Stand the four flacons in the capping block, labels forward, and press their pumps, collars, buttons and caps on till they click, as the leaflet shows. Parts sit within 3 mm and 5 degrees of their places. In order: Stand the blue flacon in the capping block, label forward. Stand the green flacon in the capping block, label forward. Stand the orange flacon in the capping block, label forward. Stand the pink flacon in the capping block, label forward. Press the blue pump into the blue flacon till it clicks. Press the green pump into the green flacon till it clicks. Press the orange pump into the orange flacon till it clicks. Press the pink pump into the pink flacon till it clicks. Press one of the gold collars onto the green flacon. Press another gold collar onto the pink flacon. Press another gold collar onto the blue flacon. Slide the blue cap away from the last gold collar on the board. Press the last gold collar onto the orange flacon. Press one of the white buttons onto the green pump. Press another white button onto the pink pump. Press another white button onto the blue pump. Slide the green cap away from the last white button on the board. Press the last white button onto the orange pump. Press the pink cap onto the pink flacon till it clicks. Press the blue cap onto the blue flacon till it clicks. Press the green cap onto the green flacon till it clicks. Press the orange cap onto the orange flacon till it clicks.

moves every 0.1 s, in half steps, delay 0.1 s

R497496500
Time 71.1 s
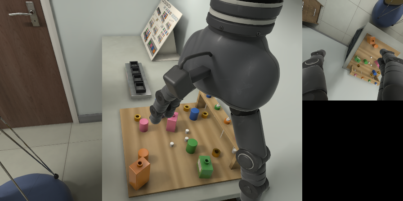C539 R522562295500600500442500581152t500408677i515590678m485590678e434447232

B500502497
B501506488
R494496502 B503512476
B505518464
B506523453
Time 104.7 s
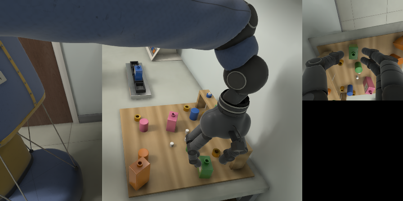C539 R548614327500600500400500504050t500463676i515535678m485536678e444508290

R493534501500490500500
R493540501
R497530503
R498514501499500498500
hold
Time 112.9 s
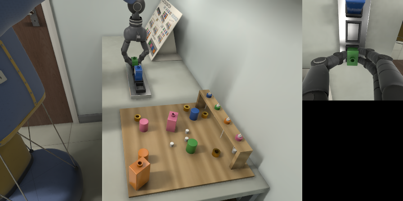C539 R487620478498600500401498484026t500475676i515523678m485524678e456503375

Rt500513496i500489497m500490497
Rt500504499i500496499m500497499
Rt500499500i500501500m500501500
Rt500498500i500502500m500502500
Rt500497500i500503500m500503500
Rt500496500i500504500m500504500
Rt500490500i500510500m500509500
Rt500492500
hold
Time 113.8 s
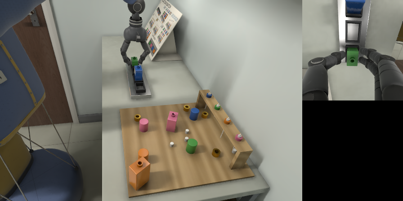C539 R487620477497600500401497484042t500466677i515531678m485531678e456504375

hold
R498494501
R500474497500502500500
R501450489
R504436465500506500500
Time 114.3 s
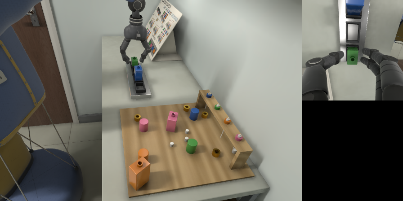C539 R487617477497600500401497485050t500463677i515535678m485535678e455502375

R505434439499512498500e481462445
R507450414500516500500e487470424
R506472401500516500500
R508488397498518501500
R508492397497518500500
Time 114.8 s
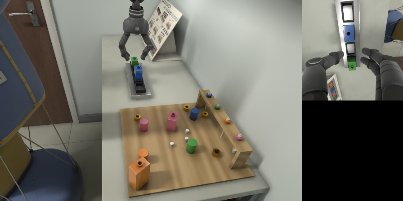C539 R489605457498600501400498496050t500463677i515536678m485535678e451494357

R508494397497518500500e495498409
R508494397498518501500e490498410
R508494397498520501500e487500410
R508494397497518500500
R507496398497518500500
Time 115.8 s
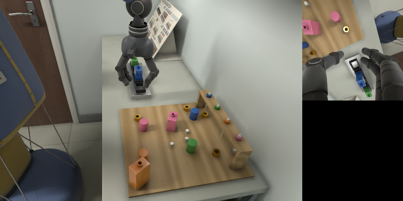C539 R494603399499600501405499531050t500463677i515536678m485535678e441494307

R507494398498518501500e464504428
R510494396500518500500e467512426
R510494396499518498500e465512430
R507494398497518500500e465512435
R507494398497518500500e464514438
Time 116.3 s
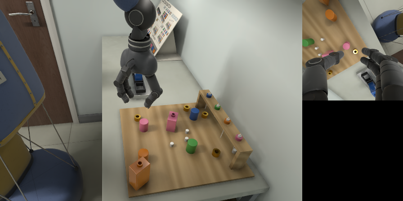C539 R496602367499600501413499549050t500463677i515536678m485535678e427494284

R508494400497518500500e464514438
R508494397499520498500e464516441
R508494397499520498500e464516444
R508494397497518500500e465518448
R508496403497518500500e468518454
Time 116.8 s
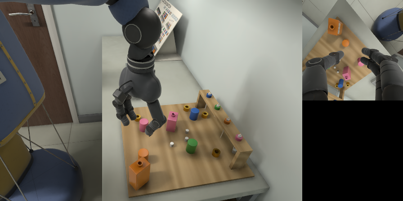C539 R498601341500600501422499562050t500463677i515536678m485535678e418497270

R507500411497516500500e472520458
R505504424499514498500e478520463
R503512446497510500500e488518474
R502516466497506500500e497516484
R501514486e502512490
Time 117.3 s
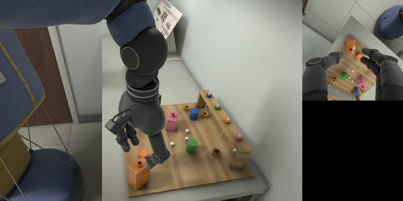C539 R500603320500600501430499572050t500463677i515536678m485535678e410502259

R499506498
R497500503
hold
R498498501
hold
hold
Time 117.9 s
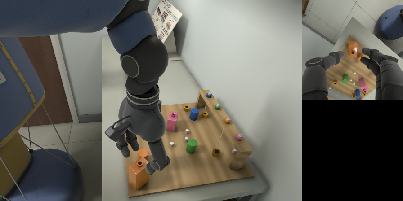C539 R500605319500600500431500572050t500463677i515536678m485535678e410503258

hold
hold
hold
R498496504
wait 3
R495514504500502500500t500505500i500495500m500495500
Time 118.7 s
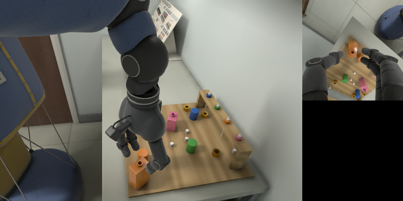C539 R500605319500600500431500572050t500463677i515536678m485535678e410503258

R495530504
R497540503500502500500t500505500i500495500m500495500
R497538503t500505500i500495500m500495500
R497528503t500505500i500495500m500495500e508514493
R497518503t500505500i500495500m500495500
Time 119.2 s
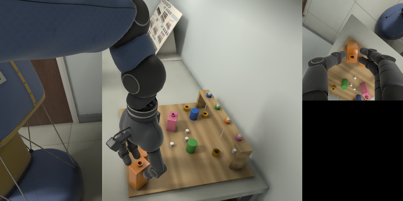C539 R500614319500600500432499573037t500470676i515529678m485529678e413507256

Rt500505500i500495500m500495500
Rt500505500i500495500m500495500
Rt500499500i500499500m500499500
R500498503t500506498i500495499m500496499
Rt500513495i500491497m500491497
Rt500519493i500487495m500487495
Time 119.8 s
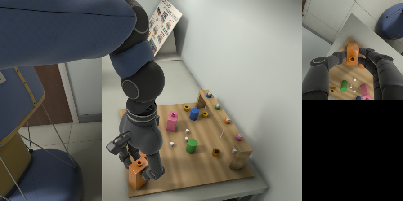C539 R499616319500600500432499573029t500473677i515525678m485525678e413508256

hold
Ri500486496m500487496
R497492503i500487496
R497470503
R498446504
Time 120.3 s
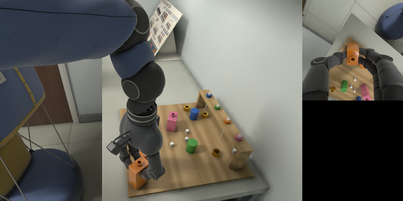C539 R500616320500600500432499573026t500475676i515524678m485524678e413508256

R498432515499496498500
R496432535499492498500e495466528
R496452565500484500500e512468540
R496476589498478501500e530476546
R496494602498474501500e539482551
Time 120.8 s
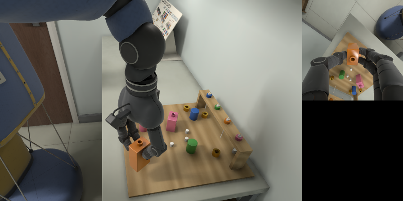C539 R499601327501600500427500568026t500475676i515524678m485524678e412500262

R494498609500472500500e542484554
R493498610500472500500e540486555
R492496609501472502500e540486558
R492498609503472500500e540490558
R494496609502472499500e540490561
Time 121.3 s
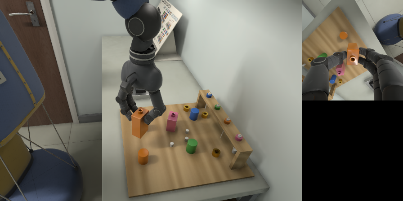C539 R498601355500600499412500548026t500475676i515524678m485524678e423494279

R494496609502470499500e540490566
R496498610501470502500e538492570
R493498610501472502500e538494573
R493498610502472499500e535494573
R494496609502472499500e532494576
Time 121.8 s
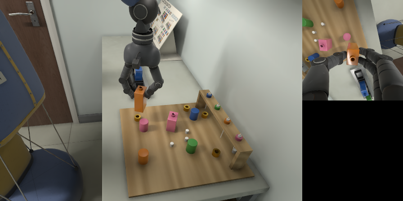C539 R497601385499600499402500522026t500475676i515524678m485524678e433490299

R494496609503472500500e530496580
R494498609500472500500
R495498606500472500500
R492502597502474499500
R493506583503478500500e519504561
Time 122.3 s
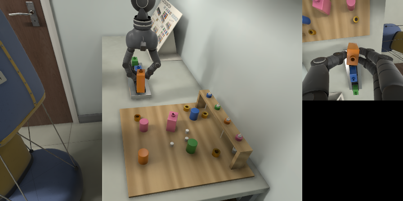C539 R497601414500600498400500495026t500475676i515524678m485524678e441488323

R494514556503486500500
R496520535502492499500
R499518514
R498508504
R498500501500500500500
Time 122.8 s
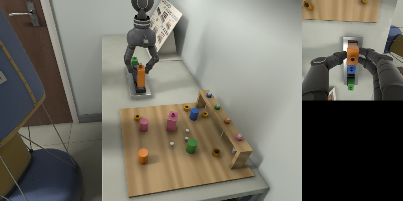C539 R496606428500600499401500483026t500475676i515524678m485524678e445489334

R497498503
hold
hold
R498498501
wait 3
R498506501501498502500
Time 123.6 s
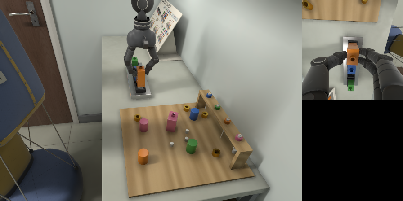C539 R496606428500600499401500483026t500475676i515524678m485524678e445490333

R497514503501496504500
R498520501
R497520503
R497518503
R497514503
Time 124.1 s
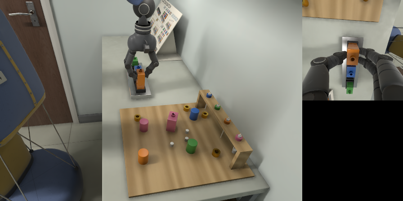C539 R496611428498600500402498481026t500475676i515524678m485524678e448492333

R498508501
hold
hold
R498498501
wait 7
Rt500516495
Rt500508498i500494498m500494498
R497500503t500499500i500501500m500501500
R497502503t500498500i500502500m500502500
Rt500497500i500503500m500503500
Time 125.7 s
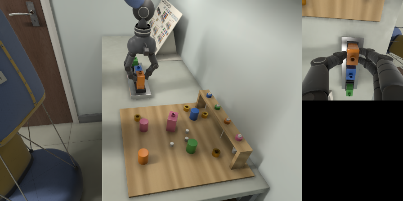C539 R496613428498600500402498481028t500474676i515525678m485524678e449494333

Rt500497500i500504500m500504500
Rt500491500i500509500m500509500
hold
Ri500506500m500506500
Rm500503500
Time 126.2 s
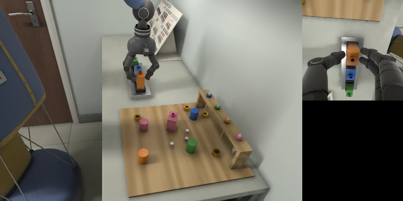C539 R496613428498600500402498481044t500466676i515533678m485532678e449494333

hold
R501482502500502500500
R503458500500506500500
R503440495499516498500
R507436486499530498500
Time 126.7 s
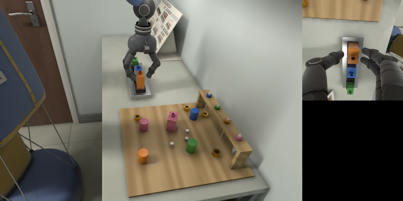C539 R496609427498600500401498483049t500463676i515535678m485535678e448492332

R513450478497544500500
R517474471498556501500e500504482
R519492470498562501500
R518500469497562500500
R516502470499560498500e501504483
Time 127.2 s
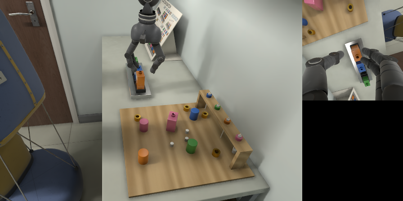C539 R500599421498600500404498527049t500463676i515535678m485535678e445491327

R518502469499562498500e491494487
R516500470499562498500e498504483
R517502471499562498500
R520504469497562500500e510518478
R518504469497562500500e495498488
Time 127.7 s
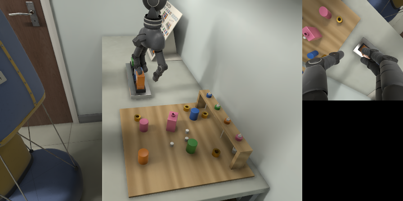C539 R505600412498600500434499575049t500463676i515535678m485535678e445493321

R516502470499562498500e494498487
R515500468499562498500e504512478
R518502469499562498500
R518504469499560498500e501506486
R518504469499560498500e493496492
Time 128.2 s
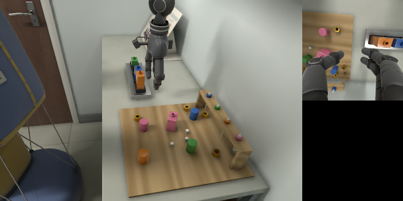C539 R511602402499600500493499600049t500463676i515535678m485535678e445494315

R516500470499562498500e501506486
R516500470499562498500e510520478
R518502469500562500500e508518479
R518504469500562500500e496500490
R516502470499562498500e496500493
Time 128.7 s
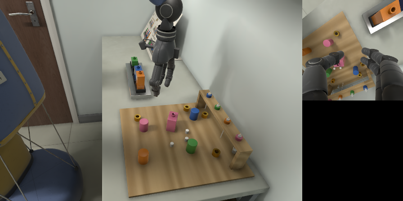C539 R516603393499600500544500590049t500463676i515535678m485535678e445496311

R516500473499562498500e505514485
R518502469499562498500e511524479
R519504467499560498500e502508487
R518504469500562500500e496498493
R516500470500562500500e501506489
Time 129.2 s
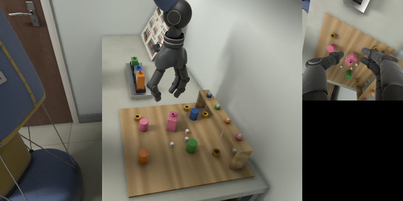C539 R521604384500600500587500550049t500463676i515535678m485535678e444498307

R516502470499562498500
R515506471499556498500
R514510474500552500500
R513514481500542500500
R507520486499528498500e512520492
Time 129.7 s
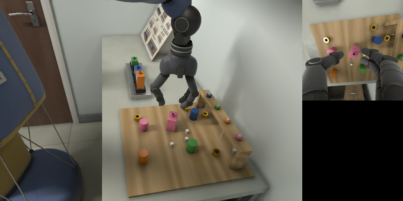C539 R526606376500600501600500497049t500463676i515535678m485535678e445502302

R502518496499516498500e507512496
R500510500
R498504501
hold
hold
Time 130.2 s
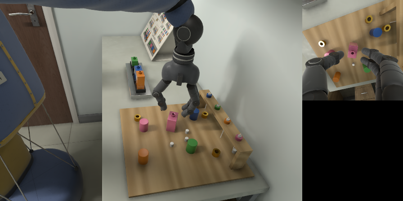C539 R527610374500600500598500483049t500463676i515535678m485535678e447505300

hold
R498498501
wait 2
R497500503i500499500m500499500
R498516501500502500500t500504500i500495500m500495500
R500532500
R502542499t500505500i500495500m500495500
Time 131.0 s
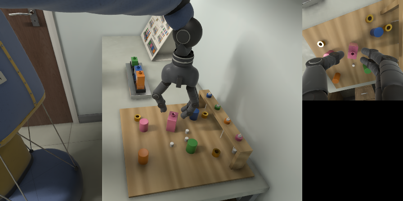C539 R527613374500600500598500482045t500465676i515533678m485533678e447506300

R500540500t500504500i500495500m500495500
R497530503t500504500i500495500m500495500
R497518503499500498500t500504500i500495500m500495500e508508503
R497506503t500504500i500495500m500495500
R497500503t500504500i500495500m500495500
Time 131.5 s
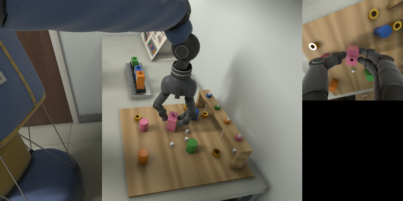C539 R527622373500600500598500482032t500471676i515526678m485526678e450511298

Rt500499500i500499500m500495500
Rt500501500i500499500m500499500
Rt500507498i500494498m500496498
Rt500515496i500489497m500492497
Rt500519493i500486495m500488495
Rt500517494m500488496
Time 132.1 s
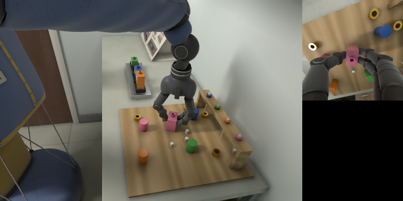C539 R527622373500600500598500482027t500473676i515523678m485523678e450510298

R497494503500498500500t500517494i500486495m500487496
R485478510500488500500
R470460521500476500500
R451458535500458500500
R435468544498444501500e479466513
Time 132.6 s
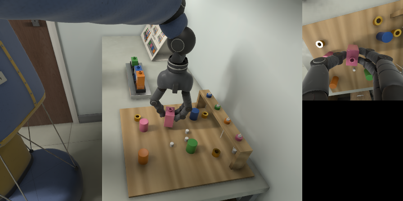C539 R523617376501600500600499495026t500474676i515523678m485523678e448508299

R427476548498436501500e478464514
R429478549501436502500e481468512
R427480548501436502500e482472510
R427480548501436502500e482472513
R426480549501434502500e482472516
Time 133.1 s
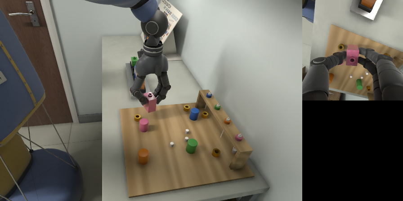C539 R504612389501600500585500552026t500474676i515523678m485523678e442498302

R429480549500436500500e482474516
R426480549500436500500e483474517
R427480548500436503500e482474519
R430480548500436503500e484474522
R436480551501436502500e486476523
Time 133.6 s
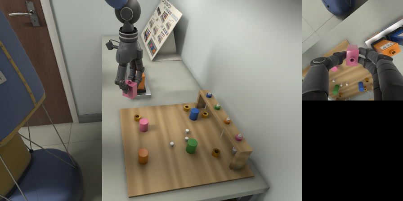C539 R485607401501600500540500592026t500474676i515523678m485523678e436489307

R446480553501436502500e488476529
R461482556501436502500e490478538
R479480561501434502500
R494480563500436500500
R509482564500436500500e500484561
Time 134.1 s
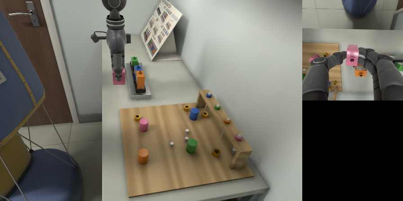C539 R474602416500600500480500598026t500474676i515523678m485523678e433481317

R516482566500436500500e499484565
R518482566500436500500e497484566
R521482567500436500500e497486566
R521480567500436500500e496486568
R520480568502436499500e493486568
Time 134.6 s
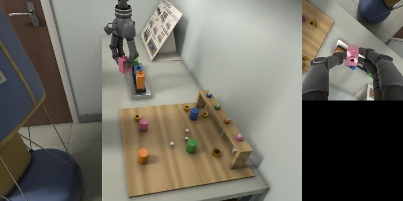C539 R480598434500600500427500569026t500474676i515523678m485523678e432476336

R520482568502436499500e488488569
R520482565502436499500e488490572
R521482567502436499500e487490570
R520488565502438499500e490494570
R517508559502442499500e497506566
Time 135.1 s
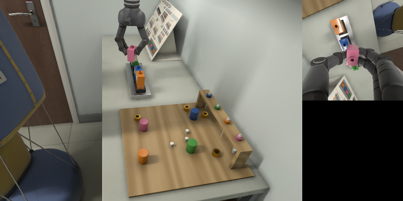C539 R486594452500600500401500515026t500474676i515523678m485523678e428472356

R515530551502450499500e510514557
R509556537502466499500e526526541
R506570522502480499500e535532528
R501566510502490499500
R498544504502496499500
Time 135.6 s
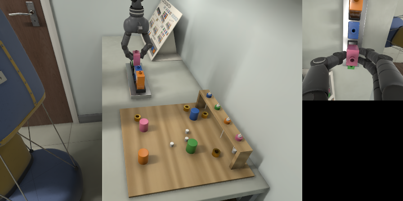C539 R489607462500600500402500480026t500474676i515523678m485523678e431477370

R496524501
R497510500
hold
R498498501
R498498501
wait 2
